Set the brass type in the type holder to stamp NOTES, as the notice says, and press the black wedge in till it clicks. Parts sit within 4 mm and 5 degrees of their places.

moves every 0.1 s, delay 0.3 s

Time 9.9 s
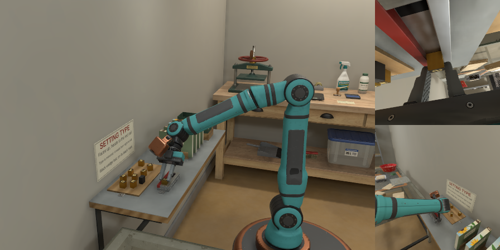C519 R474677571477568430595500468025

hold
R501500499501500500510
R501500499501500500506
hold
hold
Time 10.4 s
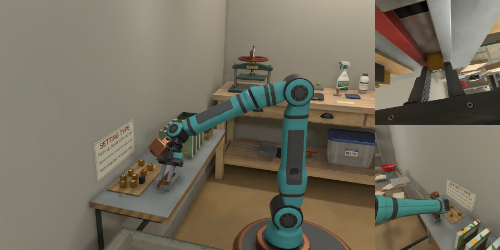C519 R474678571476568431595500468025

R501498500
R501495500
R501492500
R500485500
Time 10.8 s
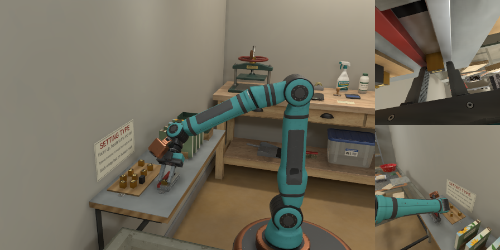C519 R474678570477569431595500468031

R499481500500503500500
R492482500500514500500
R484486500500527500500
R475492500500540500500
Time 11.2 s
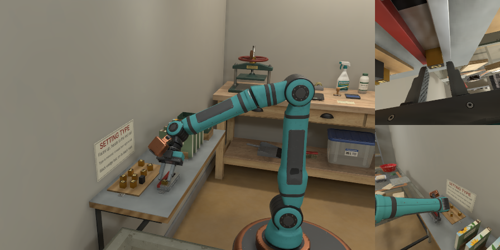C519 R474675570477569431595500468031

R470496500500548500500
R471498501500548500500
R474498501500544501500
R479497501500537502500
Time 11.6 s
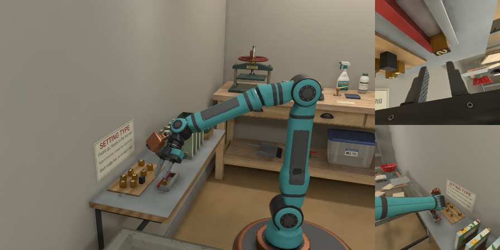C519 R468672570458569441581499441031

R482498500500531502500
R484498499500526502500
R486498499500523501500
R487498499500521501500
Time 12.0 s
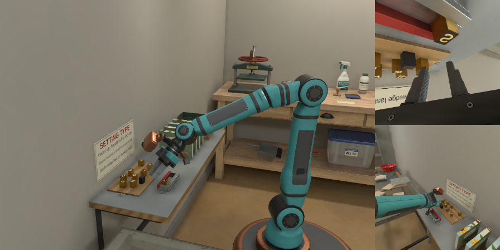C519 R460672571436570467545499411031

R488498500500520501500
R488498500500520501500
R488498500500521501500
R487498500500522500500
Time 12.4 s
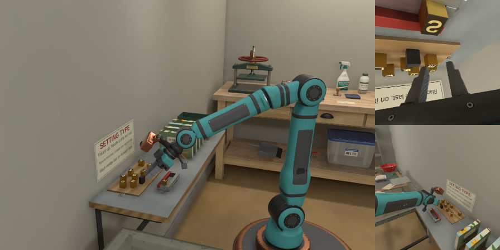C519 R455672570429569485520500402031

R485499501500524500500
R483499501500527500500
R481499501500531501500
R481499501500531501500
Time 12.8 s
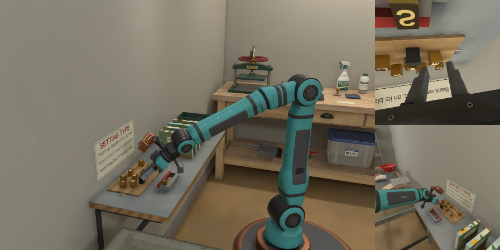C519 R451672570428569502497500400031

R484499501501527502500
R489500501501520501500
hold
hold
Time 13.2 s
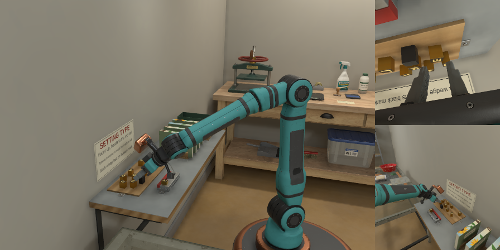C519 R445672570432569525465500406031

hold
hold
R498502502
R495506504
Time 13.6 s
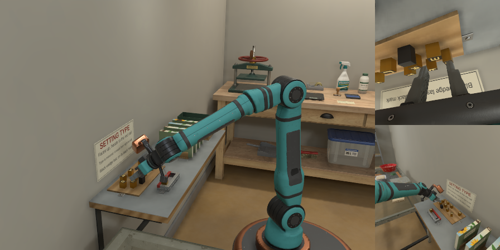C519 R442672571436569534453500412031

R492511506
R492513507
R494513506500501501500
R496510504
R498507502
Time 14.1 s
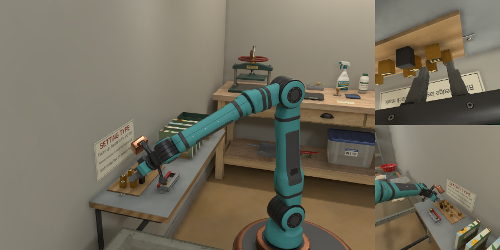C519 R441674572436569534453500412031

R500503501500500500470
hold
R501499501
hold
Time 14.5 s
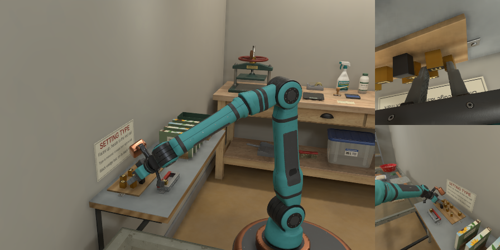C519 R439679573436568535452500412031

hold
R501496501
R503491501500502500500
R511482503500510500500
R522474505500521501500
R537473508500538500500
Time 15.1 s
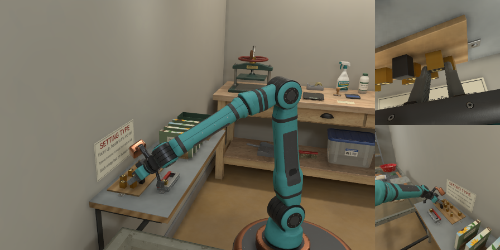C519 R439679573436568535452500412025

R550477510500552500500
R559485511500561500500
R563492511501565499500
R564497511501566499500
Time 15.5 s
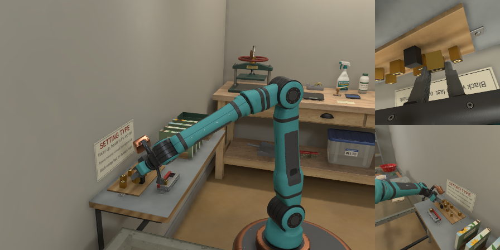C519 R443674574441568543441499419025

R561500511501564499500
R550501509501552499500
R537501506501538498500
R522500503500522498500
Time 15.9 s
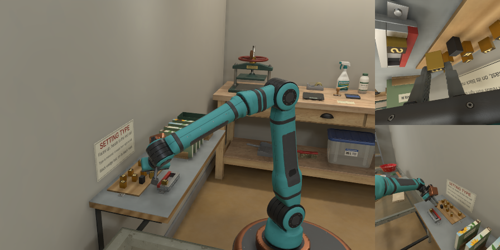C519 R463669578485569571402498481025

R511499501500511499500
hold
hold
hold
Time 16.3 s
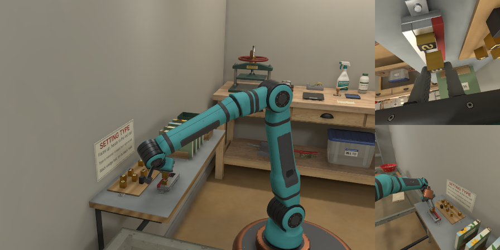C519 R476670580521568570404499529025

R501500501
R502503501
R502508500500500501500
R502512500
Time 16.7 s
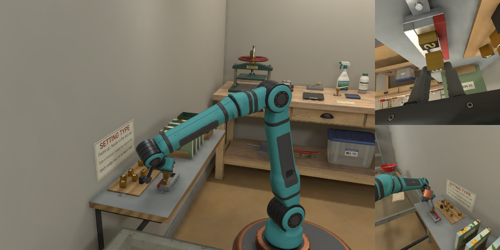C519 R477670580523568569405500532025

R501515500
R501516500
R501513499
R500509498
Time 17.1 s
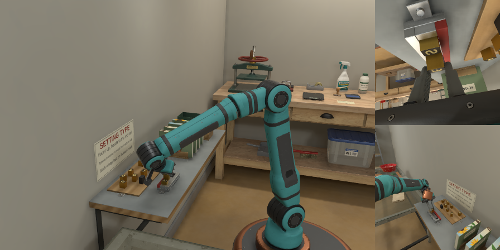C519 R477673580523568569405499532025

R500504498
R500500498
R500500498
hold
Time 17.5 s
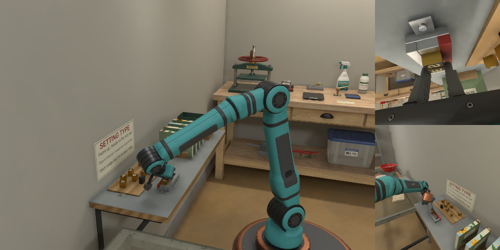C519 R477678580523568569405499532025

hold
hold
R501500501499500500512
hold
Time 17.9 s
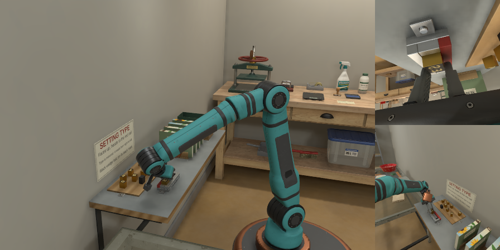C519 R477678579523568569405499532025

hold
R501499501500500501500
R502498500
R501495500
R501491500
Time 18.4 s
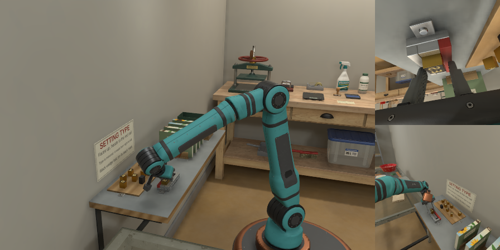C519 R477678579523569569405499532037

R500484501500499500500
R498480502500496500500
R489481507500485500500
R477487512500471500500
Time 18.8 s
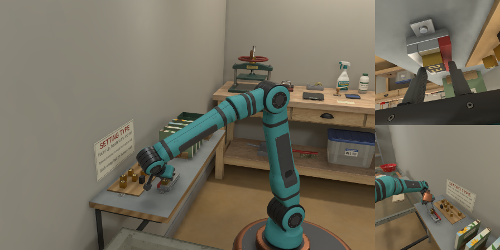C519 R477677579523569569405499532037

R463493519500454500500
R453496523500442500500
R447497526500434500500
R445497526500431500500
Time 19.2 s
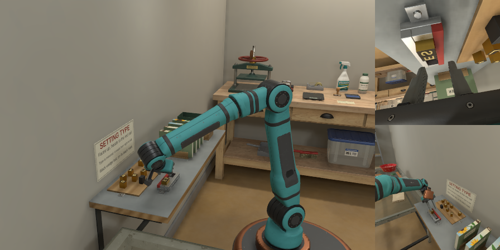C519 R474672581513569571402499519037

R447498524501433501500
R450498522500437502500
R458499518500446502500
R466499516500456502500
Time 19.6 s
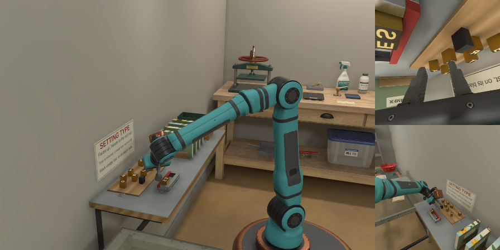C519 R457672589467570564411500454037

R473499513500464502500
R479499511500473502500
R485498509500480502500
R491498506500488502500
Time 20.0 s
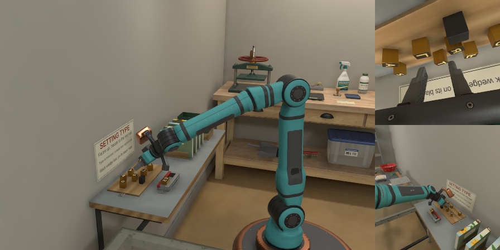C519 R442672595436570532455500410037

hold
R499498501
hold
hold
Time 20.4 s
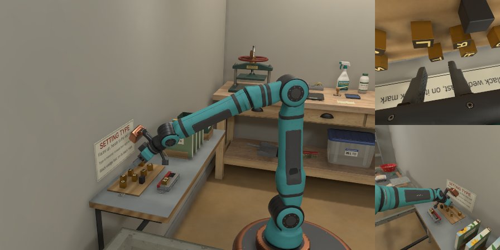C519 R437672598429569515480500402037

hold
R497502501
R493506501
R490511501500501501500
R489514501
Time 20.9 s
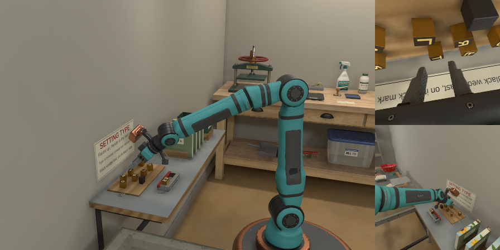C519 R436672599429569513482500402037

R492514501
R495512501
R498507501
R499503500500500500463
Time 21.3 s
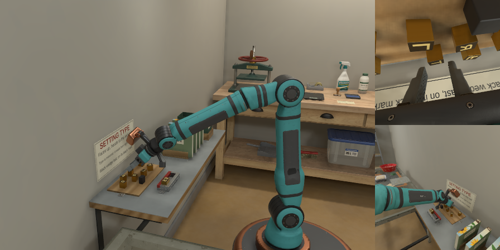C519 R433676599428568514481500402037

hold
hold
R501499501
hold
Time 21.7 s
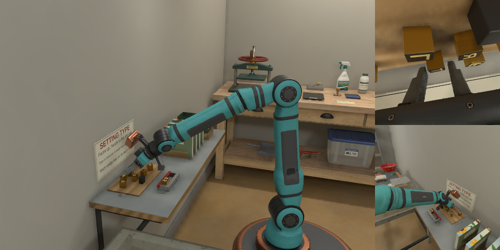C519 R431679599428568514481500402026

R501495501
R503490500500502500500
R509482498500508500500
R517476495500515500500
R526476493500525500500
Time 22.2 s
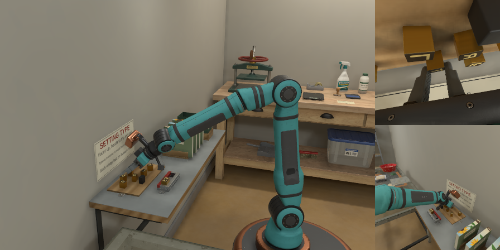C519 R431679599428568514481500402025

R532480491500532501500
R538484490501539501500
R547488487501550501500
R557492484501559500500
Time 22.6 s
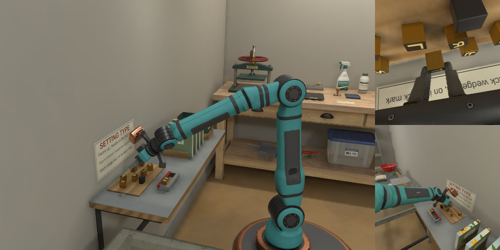C519 R436673598431569523468500405025

R564496481501566500500
R568498480501569499500
R568500480501569499500
R564501480500565498500
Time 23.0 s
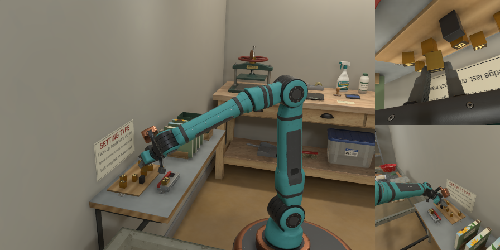C519 R452669593456568558420499440025

R550501484500551498500
R534501489500535498500
R519500494500519498500
R510500497500509499500
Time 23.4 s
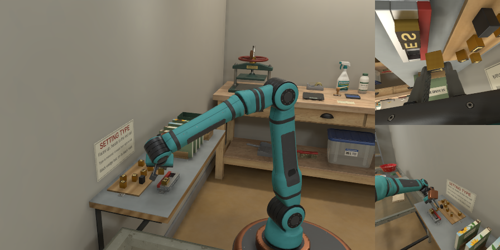C519 R472670587506568573400498510025

hold
R502499500
hold
hold
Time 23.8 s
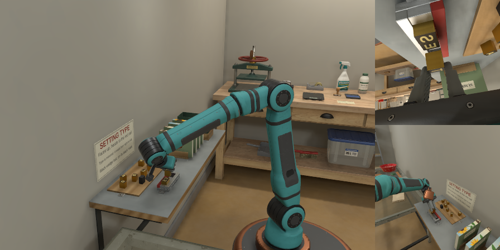C519 R479670584523568570405499532025

hold
R501500501
R501503501
R501508501
R501512501
R501515501
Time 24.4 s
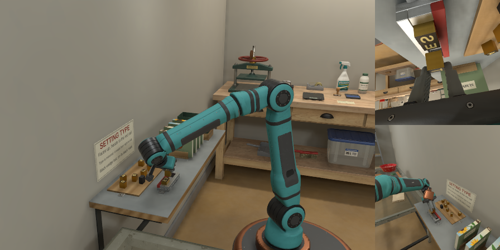C519 R479670584523568569405500532025

R501516501
R501513500
R500509498
R500505497
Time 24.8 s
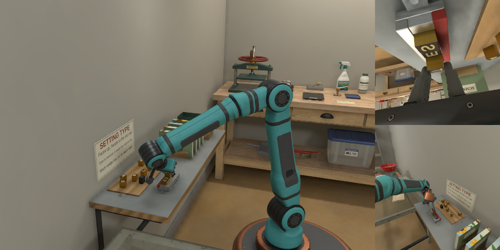C519 R479674584523568570405500532025

R500501497
hold
hold
hold
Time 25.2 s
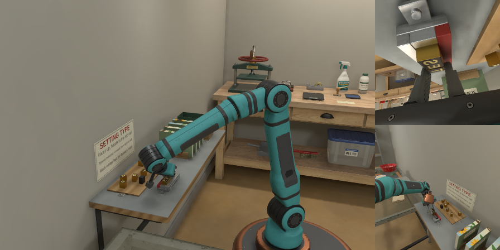C519 R479678584523568569405500532025

R501499500499500500512
hold
hold
R501499501
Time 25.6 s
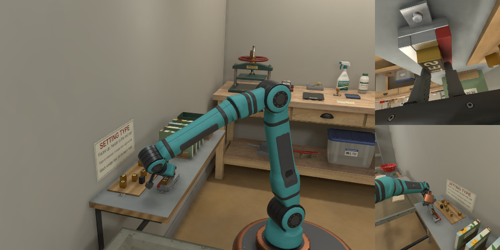C519 R478678583524568570405500532025

R501498501
R501496501
R499492500
R490486497
R478481494
R456482488500499501500
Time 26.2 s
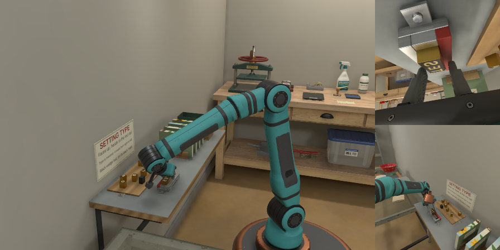C519 R478678583524568569405500532037

R436485483
R422492479
R419496477500499500500
R420499477
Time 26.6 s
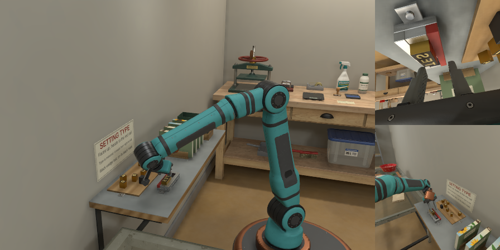C519 R473673582524569569405500532037

R424501478
R440501483
R460501489501499501500
R480499495
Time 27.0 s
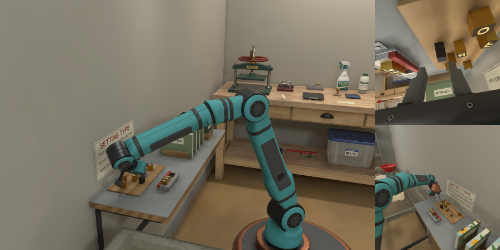C519 R450671576523569569405500531037

hold
hold
hold
R500499500
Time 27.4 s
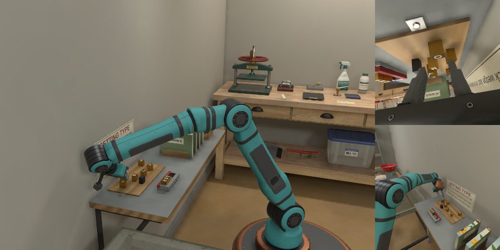C519 R430672570523568569405500531037

hold
R501501502
R503504505
R504508509
R504512511
R504514510500500499500
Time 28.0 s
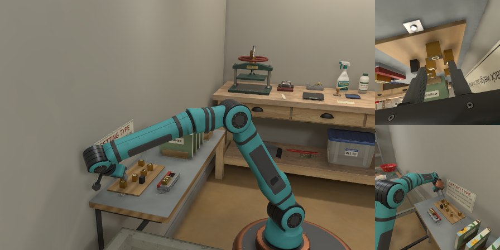C519 R429672570522568570405500530037

R503513507
R503510504
hold
R502502501500500500463
